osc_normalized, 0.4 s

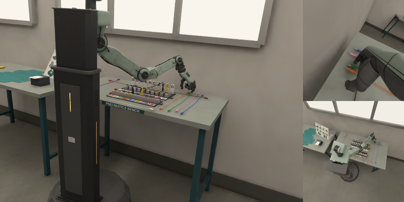R 694 -482 895, 26 13 -96, -12 -98 -17, 45, tips 20 12 147, 20 100 148, 8 53 90, -13 48 79. Base. Camera -1237 -833 1400, 90 31 -31, 34 -94 7

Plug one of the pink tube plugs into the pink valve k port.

[-0.042, -0.116, 0.069, -0.055, 0.013, -0.001, 0.56, 0.015, 0.093, -0.108, 0.017, -0.089, -0.094, 0.000, 0.000, 0.000, 0.000, 0.000, 0.000, 0.000, 0.000, 0.000]
